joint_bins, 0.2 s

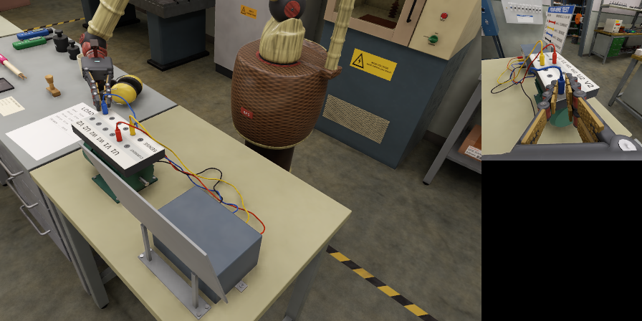R joints 38 52 17 77 73 83 27, 681 -173 202, 45 86 -26, 90 -43 11, 14. Torso joints 334. Camera 1095 699 757, -60 -47 -65, -67 74 7

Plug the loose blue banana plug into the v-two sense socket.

128 128 128 128 128 128 128 55 128
